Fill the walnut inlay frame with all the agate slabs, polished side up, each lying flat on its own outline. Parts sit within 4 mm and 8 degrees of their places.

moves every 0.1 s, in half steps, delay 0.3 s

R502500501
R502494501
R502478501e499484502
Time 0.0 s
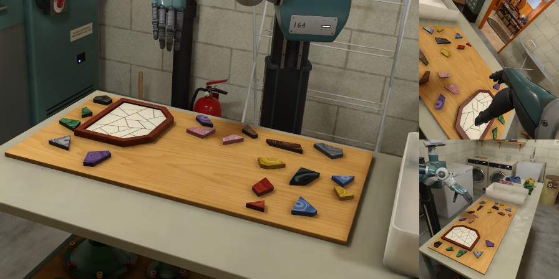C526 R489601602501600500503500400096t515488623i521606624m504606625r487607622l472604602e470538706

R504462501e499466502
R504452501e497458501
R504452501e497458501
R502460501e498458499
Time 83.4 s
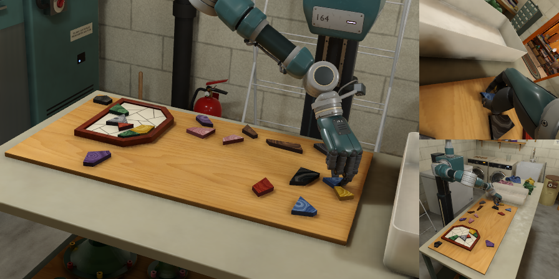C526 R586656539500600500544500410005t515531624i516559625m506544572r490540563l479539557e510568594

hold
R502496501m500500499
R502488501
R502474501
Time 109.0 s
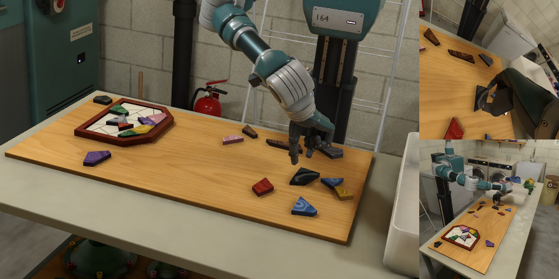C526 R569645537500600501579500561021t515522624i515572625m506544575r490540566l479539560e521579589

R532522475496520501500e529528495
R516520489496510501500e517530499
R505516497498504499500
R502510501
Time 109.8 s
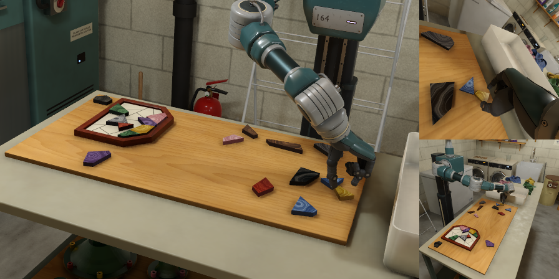C526 R585651525501600500594500534021t515522624i515572625m506544575r490540566l479539560e532586586

hold
R499498504
hold
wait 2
R501506503
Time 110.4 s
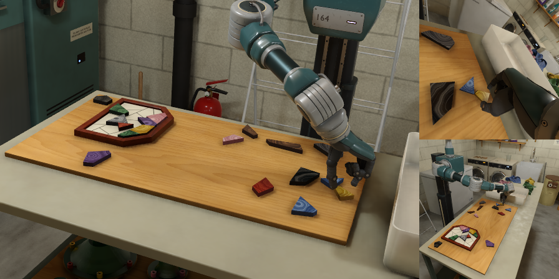C526 R585651525500600500594500534021t515522624i515572625m506544575r490540566l479539560e532586587

R503512505501500498500
R503518505
R501518504t500503500i500498500
R501516504i500497500m500500499
R503510503t500505499i500496499m500500497r500500498l500501498
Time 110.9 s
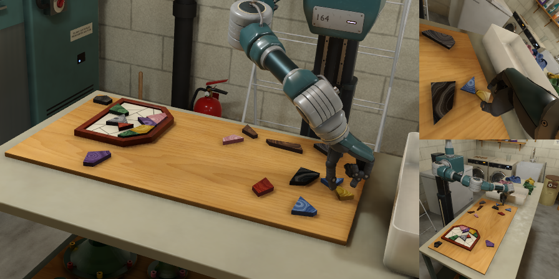C526 R585653526501600500594499534021t515522624i515572625m506544575r490540566l479539560e532587587

Rt500501500i500499500m499500500r499500500l501500500
Rt500504499i500496499m500500499r500500499l500500499
R501500503t500500501i500500501m500500502r500500501l500500501
Rt500503500i500497500
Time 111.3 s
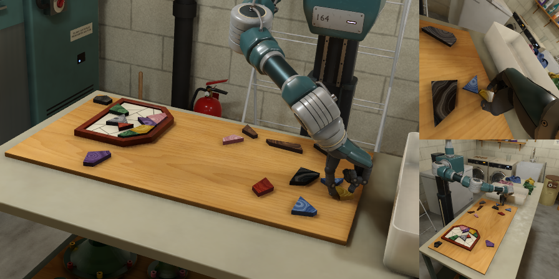C526 R585656526501600500594499534016t515526624i515569625m506544573r490540565l478539559e533589587

Rt500503501i500497501
Rt500505500i500495500
Ri500495500
Rt500503499i500497499m500500499
Rt500504499i501495499m500500497r500500498l501500498
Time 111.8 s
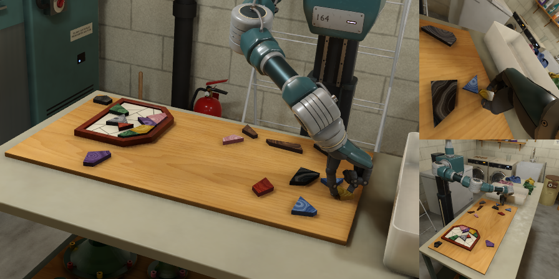C526 R585656526501600500594499534011t515529625i515566626m506543574r490540566l478539559e533589587

Rt500506498i501494498r500500497
Rm500500497l501500497
Rt500506499m500500497r500500497
hold
R501498503m500500498r500501498l500501498
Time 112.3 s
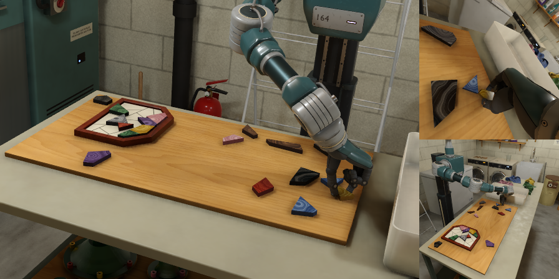C526 R585656526501600500594499534010t515529624i515565625m506544572r490540563l479539557e533589587

R501494503
R501486503
R501474503
R499462502
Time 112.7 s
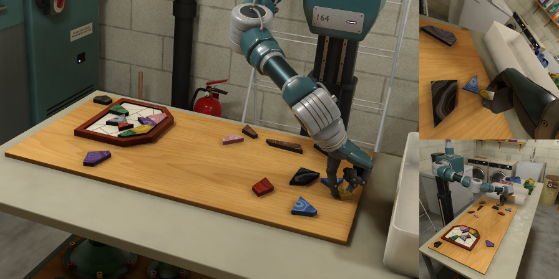C526 R585656526501600500594499534010t515529625i515565625m507544569r490541561l479540555e532588587

R494458504500496500500
R487460508500488500500
R470470513500474500500
R453480522502462501500
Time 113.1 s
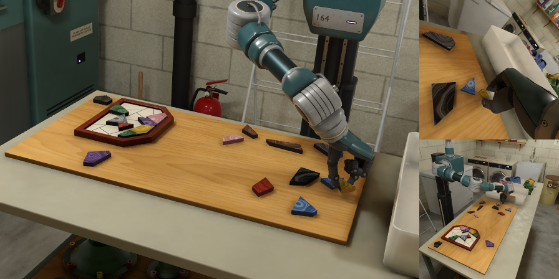C526 R584649526501600500594499535010t515529625i515565625m507544569r490541561l479540555e530585587

R431490530502446501500
R411496538502432501500
R396500545502418501500
R384498550502408501500
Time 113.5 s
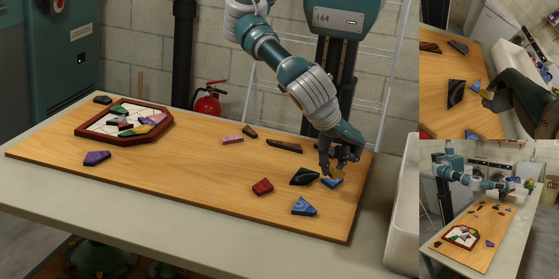C526 R574644530501600500581499559010t515529625i515565625m507544569r490541561l479540555e528582587

R377498552502402501500
R375498551501400503500
R375498553501400503500e437458525
R375498553501400503500t501506498m500500499r500500499e432432532
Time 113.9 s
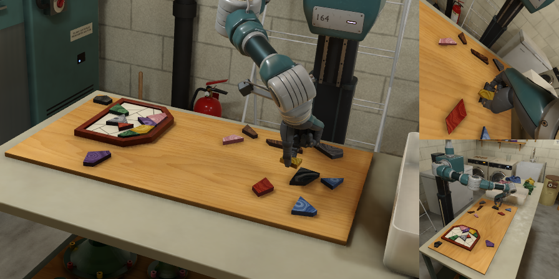C526 R550644539502600500530499595010t515529625i515565625m507544569r490541561l479540555e522579589

R373498552501400503500e428426544
R375500553502400501500e421438558
R375500553504400501500
R375500553501402503500e411466590
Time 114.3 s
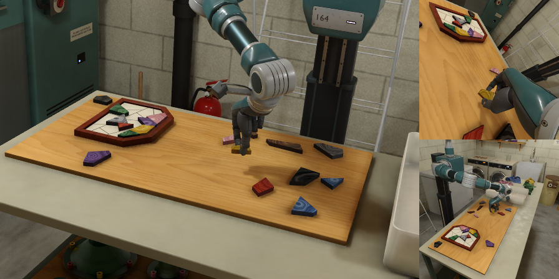C526 R523644550500600500459500591010t515530624i515565625m507544568r490541560l479540555e507567597

R377498554501402503500
R378500554502400501500e407486633
R379498552500400500500e408514661
R379500552500402500500e423530681
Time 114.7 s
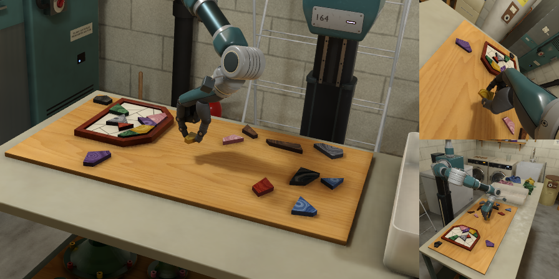C526 R496645561499600501409499541010t515530624i515565625m507544568r490541560l479540555e488558616

R382500551500404500500e445532688
R387500549500408500500e468536677
R397498542497416501500
R409504537497428501500
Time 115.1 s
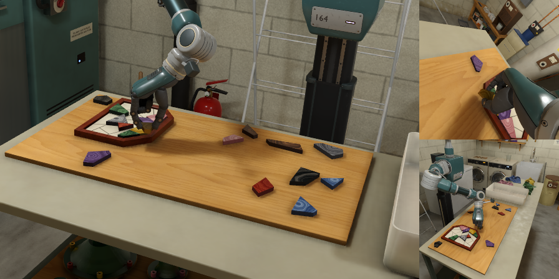C526 R470645572500600501404500471010t515530624i515565625m507544568r490541560l479540555e472562652

R432510528497446501500
R449512519497462501500
R471512511500476500500
R485512508500486500500
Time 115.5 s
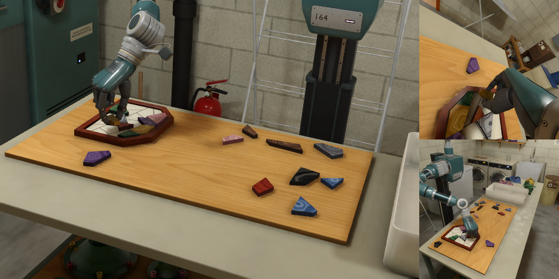C526 R451646580499600500432499427010t515530624i515565625m507544568r490541560l479540555e471566675

R496510505
R501506503
hold
hold
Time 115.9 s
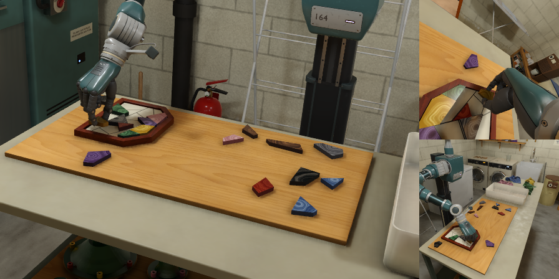C526 R446649581499600500442499419010t515530624i515565625m507544568r490541560l479540555e471567677

R504498501
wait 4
R504498499
hold
hold
R504498501
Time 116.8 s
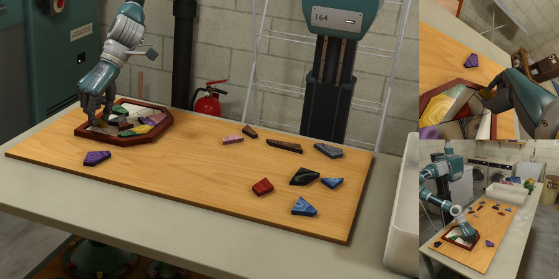C526 R446649581499600500441499419010t515530624i515565625m507544568r490541560l479540555e471567677

hold
R504500501
R504504499499500502500
R504510499
R504512499
R504510501
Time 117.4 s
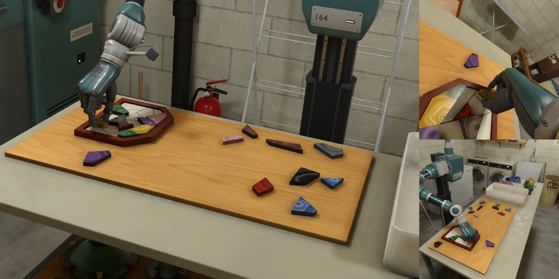C526 R446649581499600500441499419010t515530624i515565625m507544568r490541560l479540555e471567677

R502504501
hold
R503498499
Rt501503500i500497500
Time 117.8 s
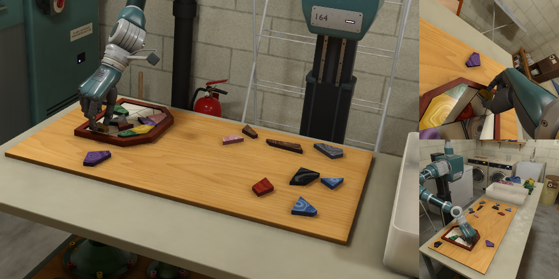C526 R446652581499600499441499419010t515530624i515565625m507544568r490541560l479540555e471567676

Rt500501500i500499500
Rt500499500i500501500
Rt500498500i500502500
Rt500498500i500502500
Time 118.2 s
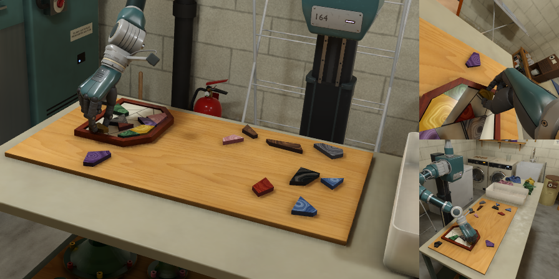C526 R446652580499600499441499419011t516529625i515565626m507544568r490541560l479540555e471567675

Rt500498500
Rt500498500m500500502r500500502l500500502
Rm500499503r500499504
Rm500500505r500499504
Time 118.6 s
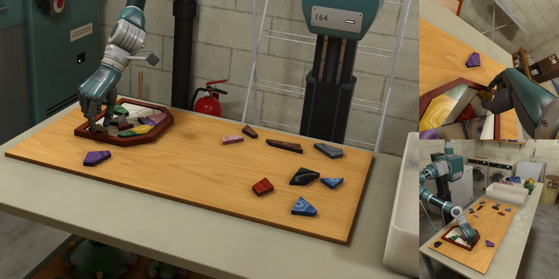C526 R446652580499600499441499419014t515527625i515568626m507544568r490541560l479540555e471567675

Rm500500504r500500502l500500502
Rr500500502
Rm500500502
Rl500499501
hold
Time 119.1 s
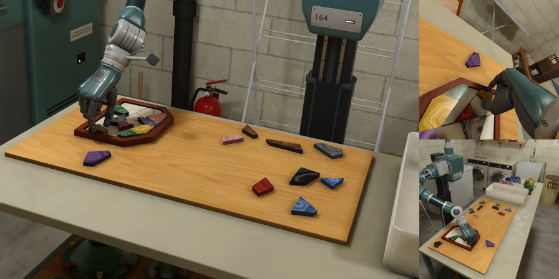C526 R446652580499600499441499419015t515526624i515568626m507543573r490540564l478540558e471567675

hold
R502496501l501500501
R502492501l501500501
R504484501
R506476502t500498500i500502500
R511474499502498501500t500496500i500504500
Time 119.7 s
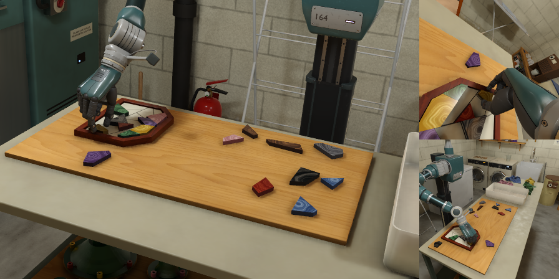C526 R446651580499600499441499419015t515526624i515568626m507543574r490540566l479539559e471567675

R523476495502494501500
R540480488500490500500
R561488482500488500500
R584494475500482500500
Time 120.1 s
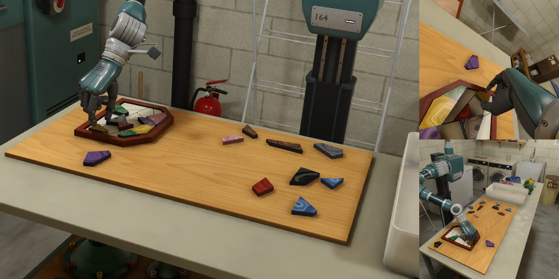C526 R448647580498600500443499418020t515523625i515571626m507543574r490540566l479539559e471566677

R606498468500476500500
R620498462500472500500
R630500459500470500500
R634498458501470498500
